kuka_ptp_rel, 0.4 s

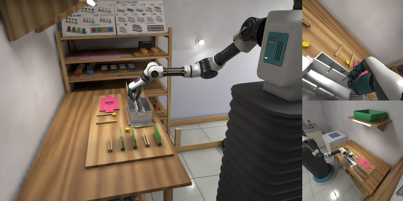R joints 10 47 76 43 -49 -5, 482 -581 127, 6 -12 -99, 99 -9 7, 0, tips 14 39 124, 23 51 126, 6 52 125, -10 43 56, -21 40 53. Torso joints 455. Base. Camera 674 605 630, -22 -89 -39, -97 25 -2

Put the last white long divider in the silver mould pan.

PTP_REL {A1 1.39, A2 -0.05, A3 -3.56, A4 4.96, A5 1.07, A6 -3.39}
